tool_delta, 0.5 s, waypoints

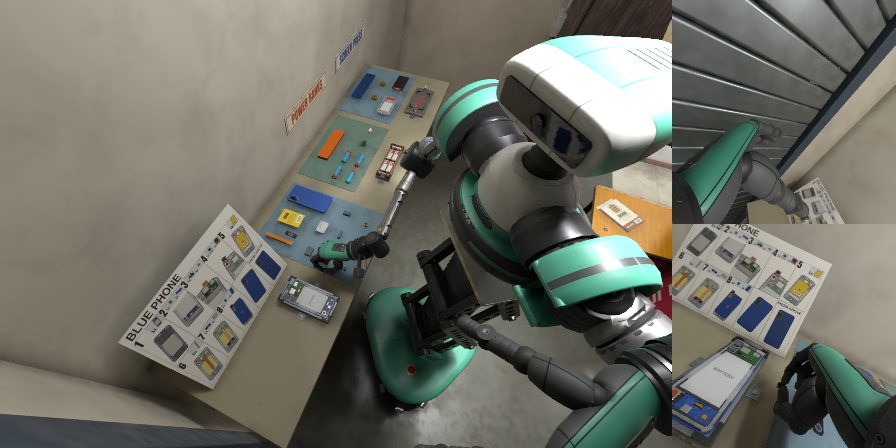R -64 953 453, -34 93 -15, -89 -27 36, 0, tips 17 36 107, 19 54 108, 7 44 65, -10 42 58, -22 41 52. L 94 314 38, -81 40 42, 47 4 88, 96, tips 15 12 123, 21 -106 124, 4 -106 125, -13 -107 122, -28 -104 102. Base. Camera 1000, -2 83 55, 100 2 0

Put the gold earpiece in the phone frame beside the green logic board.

R558564541511481507500t500504498i500496499m500500500r500500500l501499500 L500500500 B500500500
